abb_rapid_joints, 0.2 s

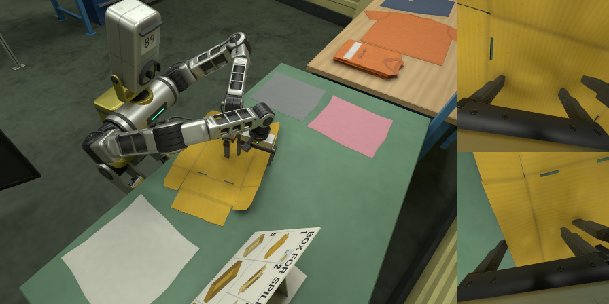R joints 117 -7 -116 54 -50 86 -44, 493 52 875, -3 0 -100, -99 -11 3, 109. L joints 124 32 -115 113 -65 74 -101, 377 102 835, 1 0 -100, 12 -99 0, 110. Torso joints 217. Base. Camera 674 -552 1622, -28 59 -76, 89 45 2
T_ROB_R: MoveAbsJ [117.1,-7.0,-115.8,54.3,-50.0,86.0,-43.5], vmax, fine, tool0;
T_ROB_R: g_MoveTo 108.8;
T_ROB_L: MoveAbsJ [124.2,31.6,-115.1,113.2,-65.2,74.4,-101.0], vmax, fine, tool0;
T_ROB_L: g_MoveTo 109.7;
Set_torso [217.2];
Set_base [0.0,0.0,0.0];

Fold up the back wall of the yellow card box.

T_ROB_R: MoveAbsJ [116.9,-7.2,-115.7,53.9,-49.5,86.9,-43.8], vmax, fine, tool0;
T_ROB_R: g_MoveTo 107.8;
T_ROB_L: MoveAbsJ [123.0,31.9,-116.1,113.8,-66.7,72.8,-100.7], vmax, fine, tool0;
T_ROB_L: g_MoveTo 110.0;
Set_torso [216.2];
Set_base [-0.1,0.0,0.0];
